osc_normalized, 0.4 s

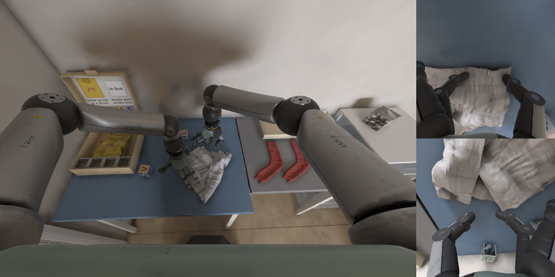R 607 -16 886, 5 -1 -100, 0 100 -1, 38, tips 0 -29 145, 23 102 129, 0 26 147, -23 103 129. L 478 132 841, -1 0 -100, 76 65 -1, 61, tips 0 40 145, 23 -102 129, 0 -39 147, -23 -103 129. Base. Head 0 52. Camera 132 1 1547, 61 0 -79, 0 -100 0

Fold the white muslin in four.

[-0.003, 0.000, 0.002, 0.000, 0.000, 0.000, 0.39, 0.000, 0.000, 0.000, 0.000, 0.000, 0.000, 0.000, 0.000, 0.000, 0.000, 0.000, 0.000, 0.002, 0.001, -0.049, 0.000, 0.000, 0.000, 0.02, 0.000, 0.000, 0.000, 0.000, 0.000, 0.000, 0.000, 0.000, 0.000, 0.000, 0.000, 0.000, 0.000, 0.000, 0.000, 0.000, 0.000]
